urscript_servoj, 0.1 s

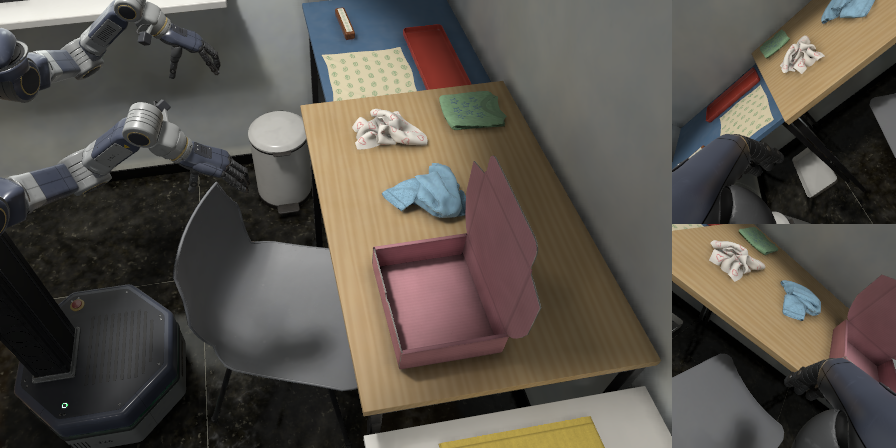R joints -55 65 48 100 -50 -97 -19, 525 -78 1020, 0 0 -100, 100 0 0, 96, tips 15 -12 123, 21 106 124, 4 106 125, -13 107 122, -28 104 102. L joints 67 66 -51 106 58 -97 17, 480 347 1024, 0 0 -100, -100 0 0, 96, tips 15 12 123, 21 -106 124, 4 -106 125, -13 -107 122, -28 -104 102. Torso joints 541. Base. Camera 649 -1024 1996, 10 62 -78, 99 -17 -1
servoj([-0.9584, 1.1314, 0.8444, 1.7436, -0.8684, -1.6976, -0.3323]) # right
rq_move(0) # right
set_thumb([0.015, -0.012, 0.123]) # right
set_index([0.021, 0.106, 0.124]) # right
set_middle([0.004, 0.106, 0.125]) # right
set_ring([-0.013, 0.107, 0.122]) # right
set_little([-0.028, 0.104, 0.102]) # right
servoj([1.1713, 1.1477, -0.8823, 1.8489, 1.0103, -1.6941, 0.2959]) # left
rq_move(0) # left
set_thumb([0.015, 0.012, 0.123]) # left
set_index([0.021, -0.106, 0.124]) # left
set_middle([0.004, -0.106, 0.125]) # left
set_ring([-0.013, -0.107, 0.122]) # left
set_little([-0.028, -0.104, 0.102]) # left
set_torso([0.541])
set_base([0.000, 0.000, 0.0000])

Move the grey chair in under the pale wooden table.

servoj([-0.9722, 1.1097, 0.8519, 1.7695, -0.8605, -1.6992, -0.3339]) # right
set_thumb([0.015, -0.011, 0.124]) # right
set_index([0.021, 0.105, 0.125]) # right
set_middle([0.004, 0.104, 0.125]) # right
set_ring([-0.013, 0.105, 0.122]) # right
set_little([-0.028, 0.103, 0.103]) # right
servoj([1.1694, 1.1273, -0.8922, 1.8692, 1.0021, -1.6831, 0.2950]) # left
set_thumb([0.015, 0.011, 0.123]) # left
set_index([0.021, -0.105, 0.124]) # left
set_middle([0.004, -0.104, 0.125]) # left
set_ring([-0.013, -0.105, 0.122]) # left
set_little([-0.028, -0.103, 0.103]) # left
